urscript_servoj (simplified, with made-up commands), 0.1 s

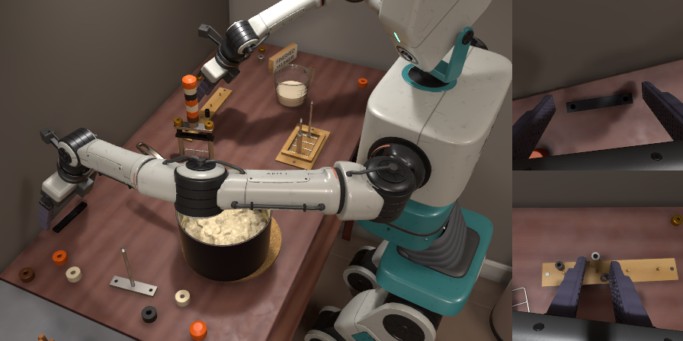R joints 115 5 -126 74 -88 54 73, 654 -37 101, 54 -2 -84, -4 -100 0, 32. L joints 97 39 -116 46 -74 53 7, 711 427 42, 44 2 -90, 4 -100 0, 118. Torso joints 326. Base. Camera -90 881 941, 38 -61 -69, -85 -53 0
right: servoj([2.0007, 0.0861, -2.1962, 1.2936, -1.5408, 0.9420, 1.2762])
right: rq_move(191)
left: servoj([1.6982, 0.6837, -2.0166, 0.8034, -1.2984, 0.9294, 0.1308])
left: rq_move(19)
set_torso([0.326])
set_base([0.000, 0.000, 0.0000])

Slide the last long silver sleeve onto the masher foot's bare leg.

right: servoj([1.9577, 0.0593, -2.1796, 1.1746, -1.5286, 0.9346, 1.1915])
left: servoj([1.6981, 0.6842, -2.0160, 0.8035, -1.2976, 0.9297, 0.1297])
set_base([0.000, 0.000, -0.0002])
